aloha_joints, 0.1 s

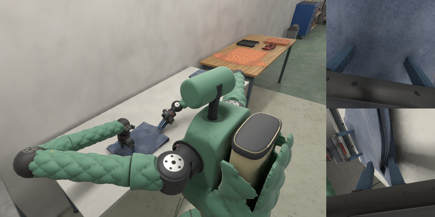R joints 87 73 -111 132 -53 25 -154, 541 -171 51, 8 86 -50, -5 -49 -87, 29. L joints 99 42 -113 128 85 -73 -5, 573 109 29, 0 0 -100, -100 0 0, 103. Torso joints 590. Base. Camera -236 599 955, 57 -60 -56, -74 -67 -5
[1.731, 0.739, -1.971, 2.236, 1.481, -1.267, -0.083, 0.94, 1.510, 1.275, -1.931, 2.300, -0.922, 0.432, -2.691, 0.27, 0.590, 0.000, 0.000, 0.000]

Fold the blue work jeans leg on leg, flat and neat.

[1.728, 0.739, -1.973, 2.235, 1.475, -1.264, -0.080, 0.94, 1.494, 1.306, -1.912, 2.295, -0.903, 0.462, -2.728, 0.28, 0.590, 0.000, 0.000, 0.000]
